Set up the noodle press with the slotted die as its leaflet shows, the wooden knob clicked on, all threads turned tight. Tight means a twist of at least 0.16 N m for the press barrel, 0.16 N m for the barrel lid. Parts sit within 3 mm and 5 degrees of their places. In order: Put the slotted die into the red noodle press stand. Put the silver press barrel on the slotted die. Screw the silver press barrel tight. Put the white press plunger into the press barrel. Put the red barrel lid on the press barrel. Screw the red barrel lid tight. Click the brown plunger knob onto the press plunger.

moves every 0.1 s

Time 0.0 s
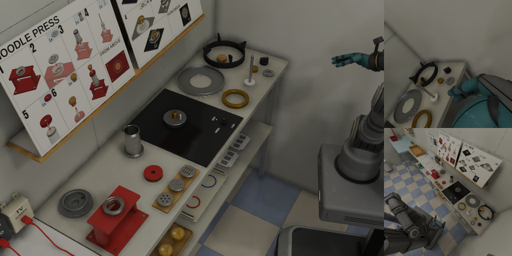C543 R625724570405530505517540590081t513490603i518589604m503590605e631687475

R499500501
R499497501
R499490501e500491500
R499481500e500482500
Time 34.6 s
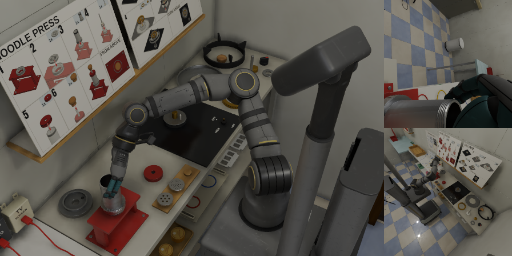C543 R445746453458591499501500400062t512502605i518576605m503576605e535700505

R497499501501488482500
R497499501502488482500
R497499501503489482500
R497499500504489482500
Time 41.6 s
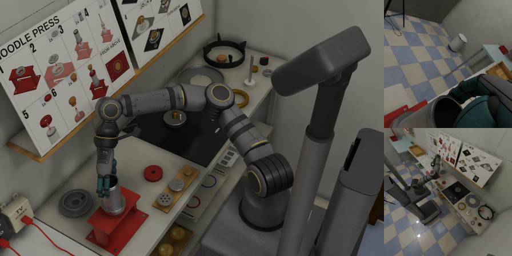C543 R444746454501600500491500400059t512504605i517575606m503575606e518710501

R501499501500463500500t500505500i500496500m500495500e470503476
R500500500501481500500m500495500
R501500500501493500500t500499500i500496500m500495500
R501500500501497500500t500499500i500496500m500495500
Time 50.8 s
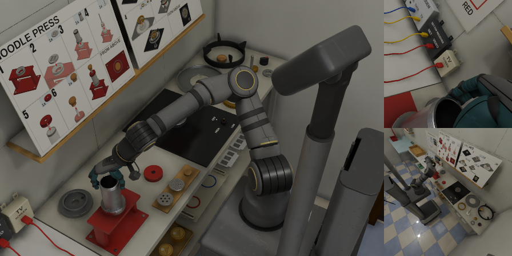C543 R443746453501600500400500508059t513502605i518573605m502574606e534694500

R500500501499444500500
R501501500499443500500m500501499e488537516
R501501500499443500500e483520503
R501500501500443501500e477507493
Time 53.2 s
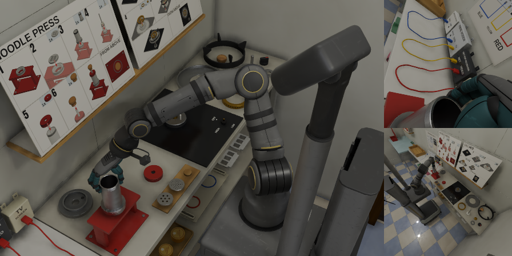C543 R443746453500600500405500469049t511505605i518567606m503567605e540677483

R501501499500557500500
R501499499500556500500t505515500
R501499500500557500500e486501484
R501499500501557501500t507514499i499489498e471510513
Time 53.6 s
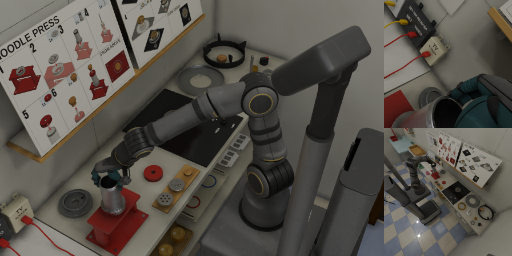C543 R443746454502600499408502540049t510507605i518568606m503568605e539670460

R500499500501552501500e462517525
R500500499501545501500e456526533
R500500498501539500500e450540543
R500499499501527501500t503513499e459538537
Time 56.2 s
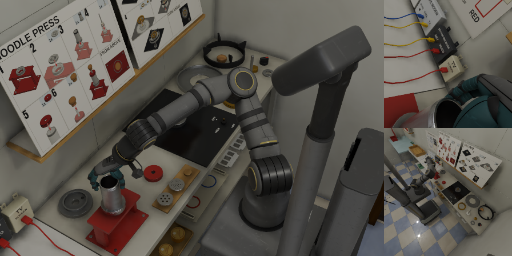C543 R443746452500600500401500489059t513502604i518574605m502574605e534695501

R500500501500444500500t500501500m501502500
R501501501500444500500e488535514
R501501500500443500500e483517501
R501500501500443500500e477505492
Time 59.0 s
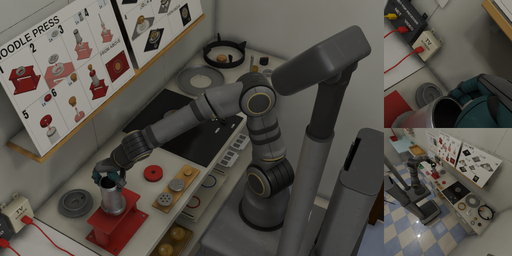C543 R443747454501600499413502550049t511506604i517568605m503567605e539670461

R500499499501551501500e462518525
R500500498501543501500e457526532
R500500497501537500500e451539542
R500499498501526500500e459539537
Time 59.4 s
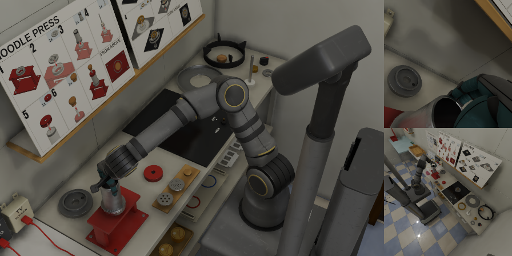C543 R443747454500600500448500585049t512506604i518568605m503567606e524679473

R499499498500514500500
hold
hold
R500500500t505514499i499487499m501491498
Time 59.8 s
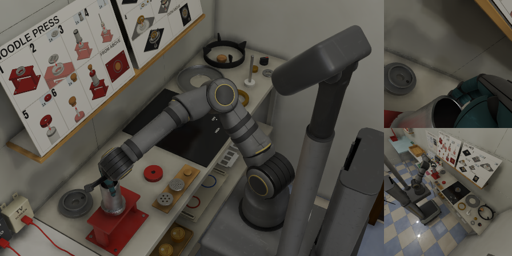C543 R443747454500600500459500591049t512506604i517568605m503567606e518685478

hold
hold
hold
hold
R500500500
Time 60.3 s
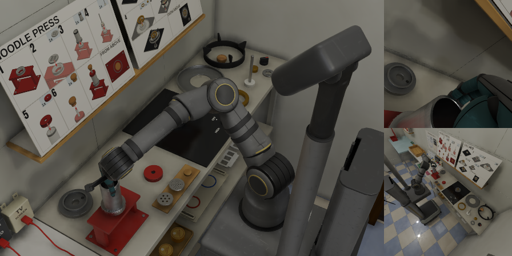C543 R443747454500600500459500591049t514505604i517567605m503566605e518685478

hold
hold
hold
R499499498500499501500t501510500i500493499m500496499
R498499496500495501500t500502500i500499500m500499500
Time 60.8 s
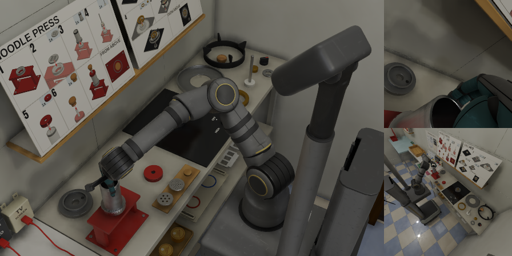C543 R444747455500600500458500591049t515505604i517567605m503566605e519685478

R498499495500478501500t500499500i500501500m500501500
R498500496500460501500t501498500i500501500m501501500
R500500497500447500500t501497500i500501500m501501500e532502534
R501500498500444500500t500497500i500502500m500501500
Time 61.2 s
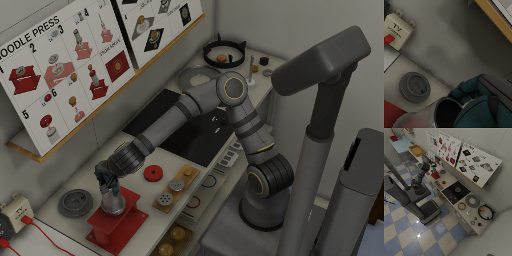C543 R443747453500600500425500566054t515503604i517570605m503570606e526684485

R501499499500443500500t499497500i500506500m500506500e526524545
R500499500500444500500t499500500m500506499
R500498500500444501500t499502500i501503500m501505499e511544543
R500499501499444501500t499502500m501501500
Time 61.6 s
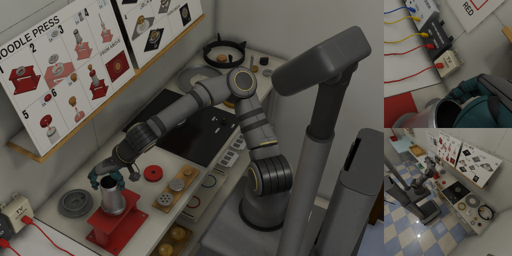C543 R443746452500600501400500498061t514502604i517575605m503576605e533695501

R501500501499444500500e496545527
R501501501500444499500m500499500e490529512
R500501500500443500500e483516501
R500500500500443500500e475507492
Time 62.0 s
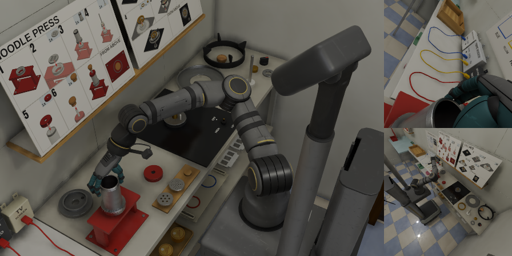C543 R444746453500600501421500439060t513503604i518575606m504575605e530708507

R500500500500443500500t499501500e469505486
R501499500500443500500e462507481
R501499500500443500500e458508475
R501500500500446500500t499501500i500498500m500497500
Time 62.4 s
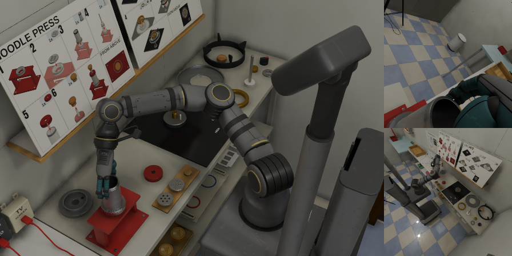C543 R444746453499600500491500400060t513503604i518575606m504575605e518710501

R501500499501463500500i500496500m500495500e468503475
R501500499501481499500i500496500m500495500
R501499500501493499500t500501500i500496500m500495500e495494491
R501500501501497500500i500496500m500495500
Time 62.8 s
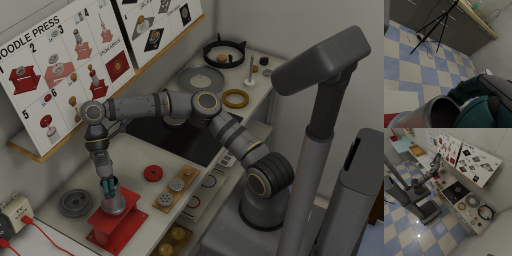C543 R444746453499600499524500403056t513502604i518571606m504570605e510711494

R501500500501497500500t500501500i500495500m500495500
R501499500500501500500i500495500m500495500
R500499500500519500500i500495500m500495500
R500499501500540500500i500499500m500498500
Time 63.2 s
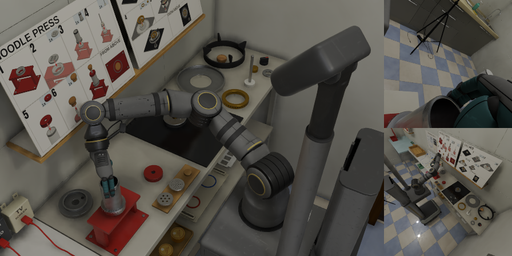C543 R444747452499600500520500402051t513501604i518566606m504564605e511710495

R500499501500553500500t500508501i500497500
R500500501499557500500t501514500i499494499m500498499
R500500501499558500500t502519499i499490498m500495498
R500500500499559500500
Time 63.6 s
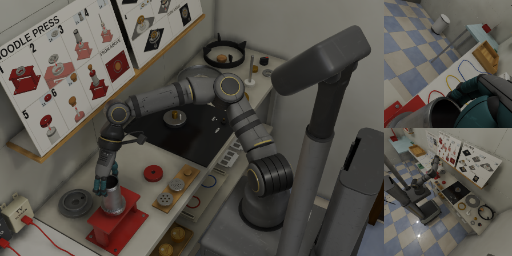C543 R443747453499600501452501413049t511503604i518565605m503565605e528698500

R500500500499559500500i500490498m500494498
R500500499499558501500t504517500m500494499
R501500499499558501500
R501501499499558500500
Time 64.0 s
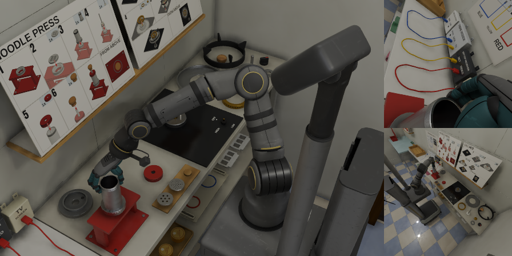C543 R443747453500600500405500469049t510504604i518565605m503565605e540676481

R501501499499557500500
R501499499500556500500
R501499499500557501500t506516499m501492498e486501487
R501499499501557501500e471510514
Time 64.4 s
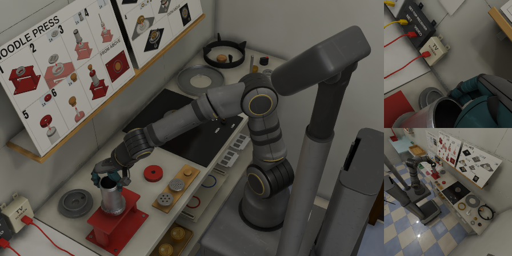C543 R443747453501600499405501532049t510506605i518567605m503567605e539670460

R500499499501551501500t507513499i499487498m501490498e463517527
R500500498501542501500e458525533
R500500497500536500500e452538542
R500499497500528500500e457541540
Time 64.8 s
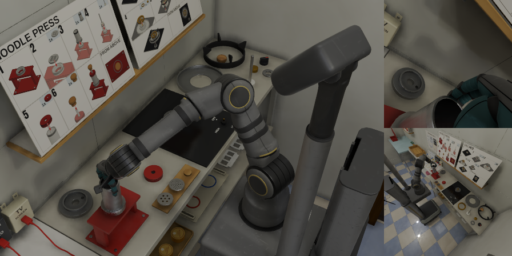C543 R443747454500600500446500584049t513506605i518567605m503567605e525679472

R500499497500516501500
R500499497500506501500
hold
hold
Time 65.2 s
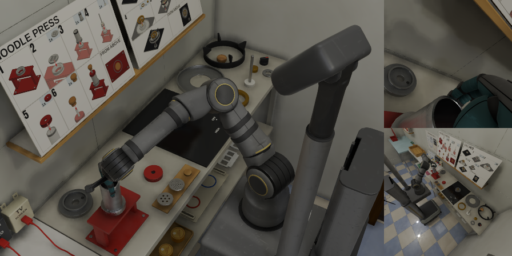C543 R443747454499600500459499591049t513506605i517567605m503567605e518685478

R500500500500500500500t503513499
hold
R500499499
hold
R500500500
Rt501514499
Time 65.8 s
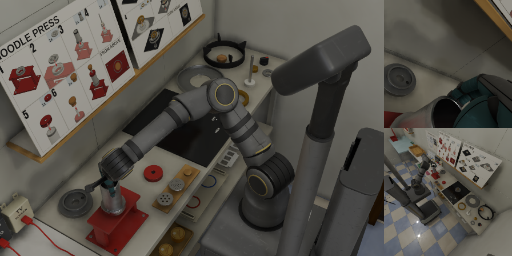C543 R443747454499600500459499591049t514505604i517566605m503566605e518685478

hold
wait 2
R500499497500499500500t500508500i500494499m500496499
R499499495499495499500t500501500i500501500m500500501
R499499494499478499500t500499500m500501500
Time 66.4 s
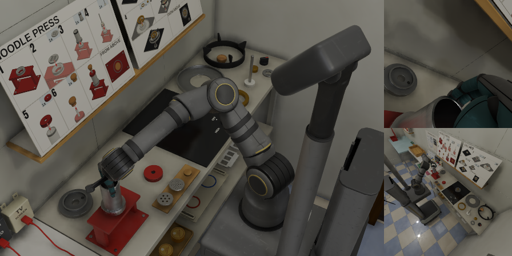C543 R443747454500600500455500589051t513505604i518568605m503568606e519685478

R499499495499460500500t501498500i500501500m500501500
R500500497500447500500t500497500m501500499e532502534
R501499498500444500500t500496500i500501500m501500499
R501499499499443500500i500506500m501505499e526524545
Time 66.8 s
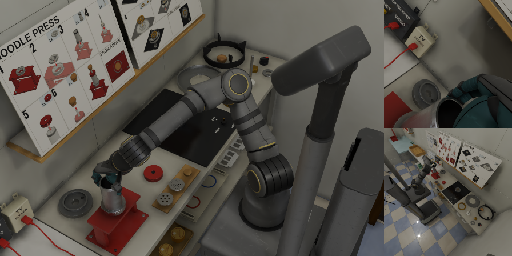C543 R443747453501600500410501543057t514501604i518570605m503571605e528686489

R501499499499444501500t499500500i500507500m501506500
R501499500499444501500t499502500i500504500e512544544
R500499501499444501500m500501500
R500500501499444500500e496544526
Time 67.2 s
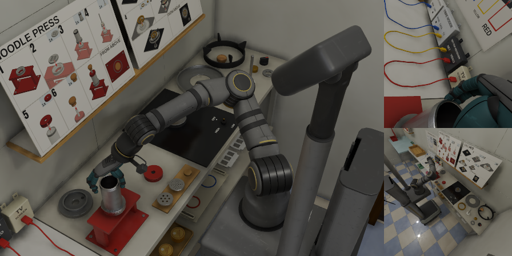C543 R443747452500600500404500472061t513502604i518575605m504576605e533700504

R500501501500443500500t500501500e491529512
R501500500500443500500e484516501
R501500501500443501500e477508493
R500500501499444500500t499502500e470505487
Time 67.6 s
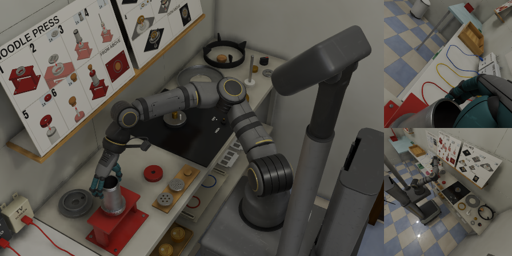C543 R444747452500600500448500415061t513502604i518575605m504575605e528708506

R500500500499444500500e462507481
R501499500500443500500e457507474
R501500500500446500500i500496500m500497500e458506469
R501499499500462500500i500494500m500495500
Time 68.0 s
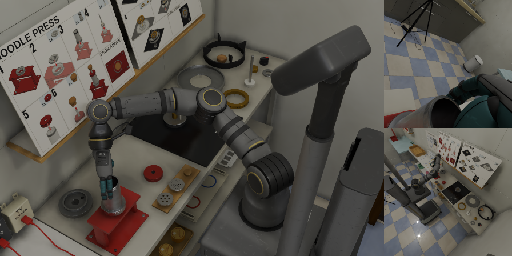C543 R444747453499600499508499400060t513502604i518574605m504575605e514711498

R501499499501481500500t500501500i500494500m500495500
R501499500501493499500i500495500m500495500
R501500500501496499500i500495500m500495500
R501500500i500495500m500495500
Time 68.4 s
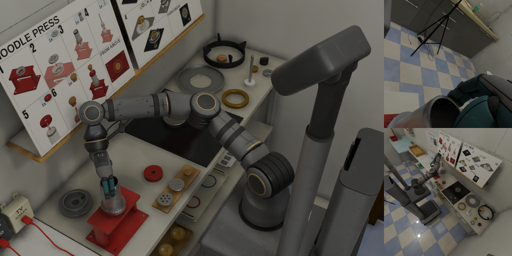C543 R444747452500600499526499404053t513501604i518567605m504568605e509712494

R501499500501501500500i500495500m500495500
R500499501501519500500i500501500m500495500
R500499501501539500500i500501500m500495500
R500499501500553500500t500504501i500499500m500501500
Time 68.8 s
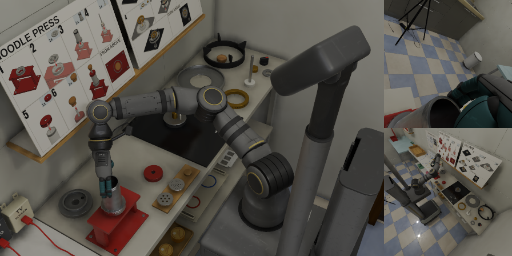C543 R443747452500600501496501400052t512501604i518567605m504564605e514709498

R501499500499558500500t501510501i500495500m500499500
R500500500499559500500t501516500i500491499m500496499
R500500500499558500500t503519499i500490498m500494498
R500500499499558500500
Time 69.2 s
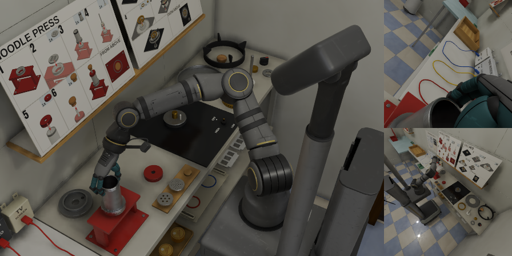C543 R443747453500600500429500430049t511503604i518565605m503565605e531695500

R501500499499558500500m500494498
R501501499500558500500t505517500
R501502499500558499500
R501501498500557500500
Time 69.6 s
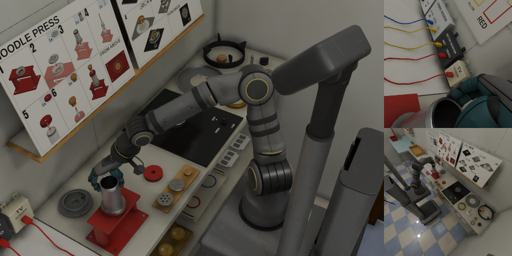C543 R443747453502600499400502497049t510504604i518566605m503566605e540673474

R502500498500556500500
R502499498501556501500t507515500i499489499m501492499e486500481
R501499500501557500500m501489499e472510511
R501499500501551501500e463517525
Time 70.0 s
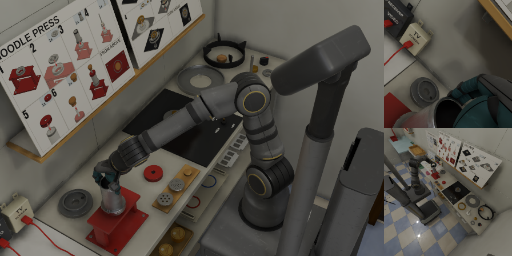C543 R443747453501600499423501563049t513507605i517567605m503568606e536671462

R501500499501542500500e459525532
R502500497501536500500t502512499i500487498m500488497e453537541
R501500498500528500500e456543541
R501500498500517500500t501511499m500489497e471532527
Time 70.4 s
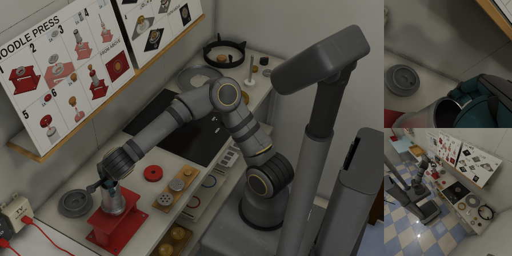C543 R443747454500600500456500590049t514506605i518567605m503568605e520683476

hold
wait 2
R501499500500500500500
hold
hold
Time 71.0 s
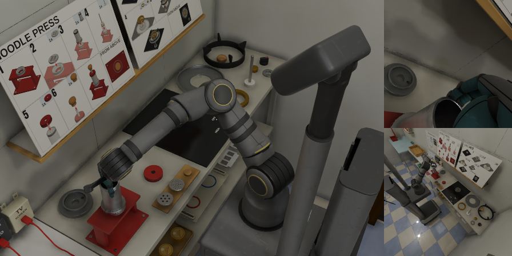C543 R443747454500600500459500591049t514506605i518566605m503567605e517687479

Rt500513499m501490498
R501499500
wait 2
Rt499514499
hold
R501499498t499507500i499495499m500496499
R501499496499498500500t501500500i500500501m500499500
R502499495499487500500t500499500i500501500m500501500
R502500495499467500500t500498500i500501500m500501500
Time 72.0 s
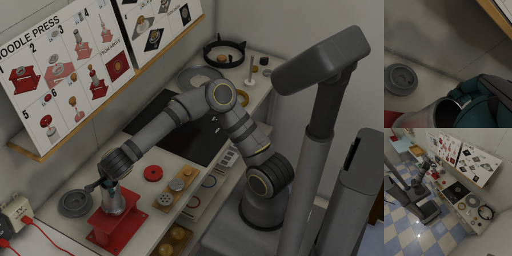C543 R443747454500600500454500589052t514505604i518569606m503569605e518686480

R502500496500451500500t500497500m501500500e530500531
R502500497500444500500t500496500i500500499m501500500e532509540
R501499498500442501500i500501500m500501500
R501498498499441501500t500499500i500501500e525531545
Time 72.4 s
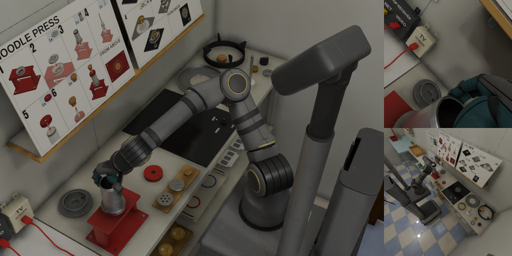C543 R443747452501600500409501542058t514501604i518571605m503572606e529689493

R501498499499442501500t500501500m500500499
R501498501499442501500e508550539
R501499502500453501500t498506500i500495500
R500500502500472501500
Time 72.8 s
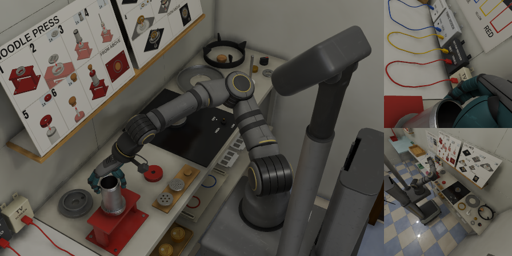C543 R444747452500600500404500471057t514502604i518571605m503572605e533704507

R500500500500488500500t499505500i500495500m500500501e500505503
R500500500499496500500t500501500i500499500
R500500501500497500500t500506500i500497500m500498500e502494498
Rt500512499i499493499m500496499
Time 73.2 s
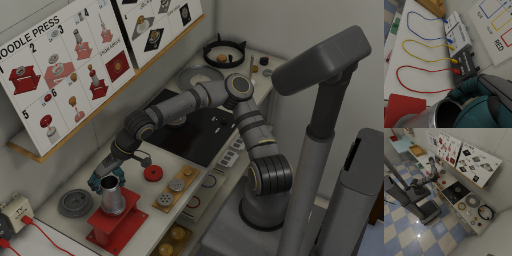C543 R444747452500600500408499460052t513505604i518568605m503572605e533706507

R500500501500510500500t500516499i499490499m500495499
R499500501500531499500e505467481
R499500501500550499500t500517499i500488499m500495500
R499500501500558500500e495449455
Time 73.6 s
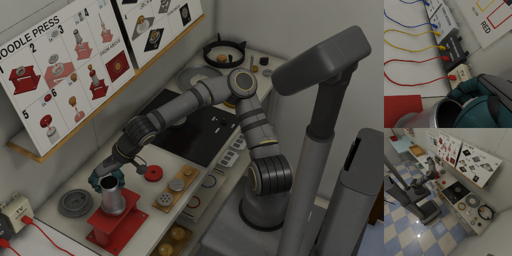C543 R444747452501600500400501492048t513508605i518567605m503570605e534695501

R500500502500560500500t500515498m500494499
R500500502500561500500i499487498e477472453
R501500502500561500500e468487458
R502499502501561500500e462501465
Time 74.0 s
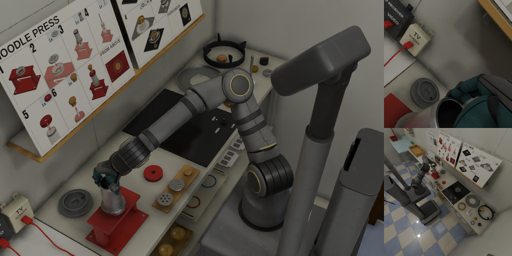C543 R443747453500600499424501564048t513509604i519568606m503571605e527683484

R503499502501549500500e465509477
R504500501501529499500
hold
Rt504514499i497488498
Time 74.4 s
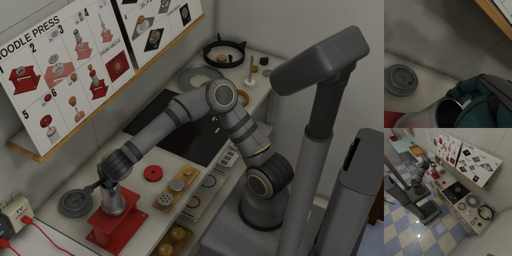C543 R443747453499600500459500591048t511509604i520568606m503571605e518685478

hold
hold
R501499501500500500500
hold
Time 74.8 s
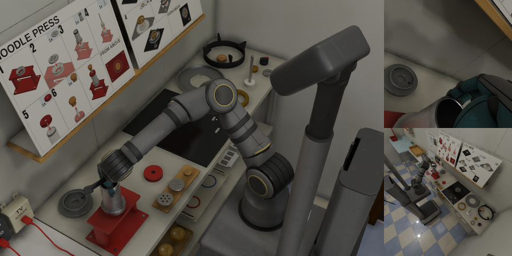C543 R443747453499600500459499591048t512509604i519568605m503571605e518685477

Rt503514499i498486498
R502499500
R501499501500500500500
hold
Rt504516498
hold
hold
R501499501500500500500
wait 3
Rt503510500i499493499m500497500
Rt500502500i500499500m500499500
Rt500499500i500501500m500501500
Rt500499500i500502500m500502500
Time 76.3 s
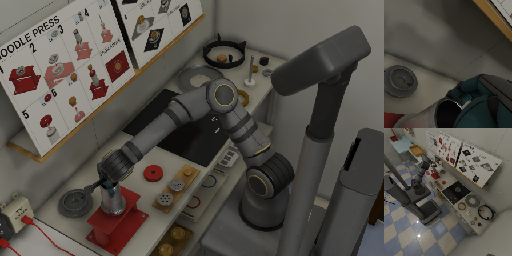C543 R442747453498600501458499591051t512506604i519568605m503571605e518685478

Rt500498500i500502500m500502500
Rt500498500i500502500m500503500
Rt500494500i499509500m500507500
Rt500495500m500506500
hold
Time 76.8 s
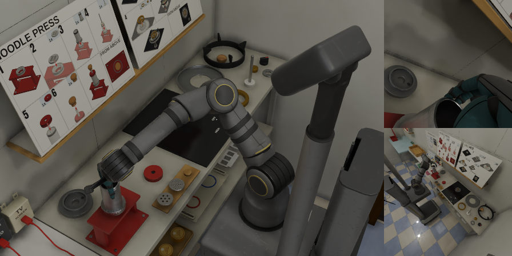C543 R443747453498600501458499591065t512500605i518578606m503578605e518685477

Rt500499500
hold
Rm501500500
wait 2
R502489500499500499500
R504478500499500498500t500503500i499498500m500497500
R508473507t500508500i499492500m500491500
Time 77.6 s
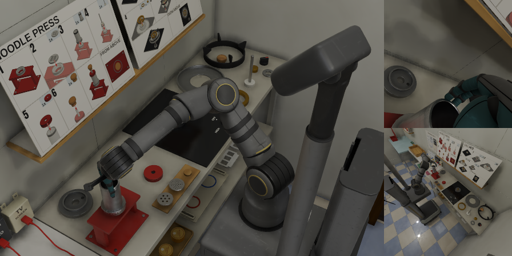C543 R443743453499600500458500591065t512501605i518578605m504578605e519684477

R513475517t500512500i500488500m500488500
R520480531t500511500i500489500m500488500
R528484542t500511500i500489500m500489500e542488517
R533488549t500509500i500495500m500495500e547492521
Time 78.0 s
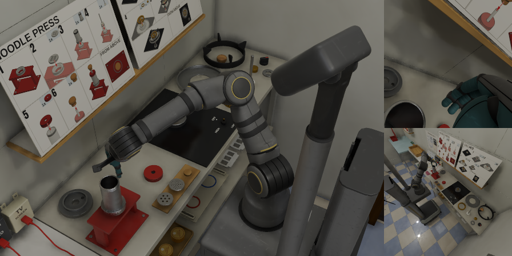C543 R450735463500600500458500591038t512513605i518564606m504563605e530680481

R534490552t500503500i500495500m500496500e548498524
R534492553t500503500e547504525
R534494554500501500500t500502499i500496499e546510525
R535497554500503500500t500501500i500499500e545513523
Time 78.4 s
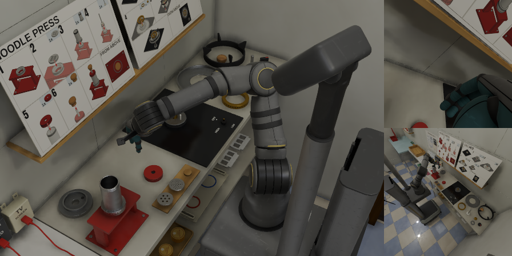C543 R462732482499600500458500591029t512518604i518559605m504560605e548681491

R534498553499506501500t500501500e543515519
R533500551499511503500e539513513
R532502549498516505500e536512507
R531505549498520506500e533510503
